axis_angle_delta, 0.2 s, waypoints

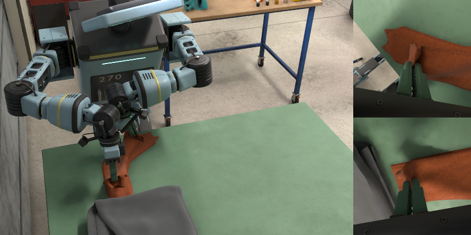R 613 -140 70, 26 -2 -97, -96 6 -26, 4. L 400 -26 69, -19 27 -94, 53 -78 -33, 4. Base. Camera 1702 -267 1091, -77 24 -59, 30 95 0

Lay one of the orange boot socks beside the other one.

right position: 0.2 0.5 -0.9; rotation: 0.03 -0.99 -0.11 0.6; gripper: 0.4
left position: 0.2 0.4 -0.9; rotation: 0.94 0.35 -0.01 1.2; gripper: 0.5
base: 0.0 0.0 0.0
